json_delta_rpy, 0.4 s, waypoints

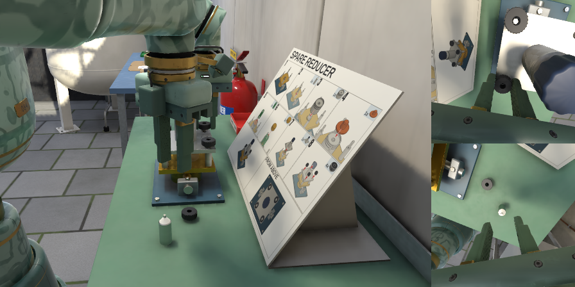R 422 -189 1006, 0 0 -100, 63 -77 0, 35. L 491 52 977, 0 -1 -100, -100 5 0, 25. Base. Camera 421 -661 1225, 12 92 -38, 99 -13 2

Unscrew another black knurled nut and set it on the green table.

{"right": {"position": {"x": -0.5, "y": 0.4, "z": 0.3}}, "left": {"position": {"x": -0.1, "y": 1.7, "z": 0.6}, "rotation": {"roll": -0.1, "pitch": 0.0, "yaw": 57.0}, "grip": 0.00}, "base": {"forward": -0.1, "left": 0.0, "turn_left": 0.0}}
